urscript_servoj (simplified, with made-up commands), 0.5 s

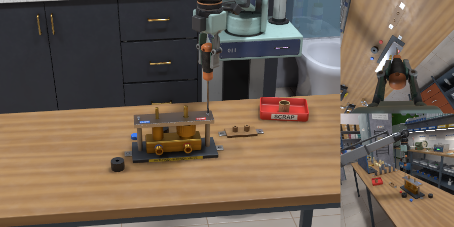R joints 19 109 206 206 0 -109 35, 831 -264 275, 0 0 -100, 81 59 0, 30. Torso joints 503. Base. Camera 2130 -461 798, -89 6 -46, 8 100 -2
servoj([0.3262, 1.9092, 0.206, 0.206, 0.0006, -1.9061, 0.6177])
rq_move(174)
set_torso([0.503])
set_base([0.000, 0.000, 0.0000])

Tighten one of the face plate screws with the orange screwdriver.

servoj([0.3256, 1.9103, 0.206, 0.206, -0.0041, -1.9069, -0.6469])
rq_move(199)
